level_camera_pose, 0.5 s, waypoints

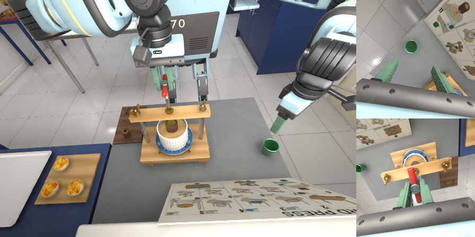R -57 277 344, 0 100 -1, -100 0 -3, 21. L 290 407 300, 0 100 0, -81 0 -58, 78. Base. Camera 1340, -6 77 63, 100 8 0
R486569336500600499400500497021 L573602325500600500419500442078 B500500500

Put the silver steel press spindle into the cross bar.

R486572335500600499400500497000
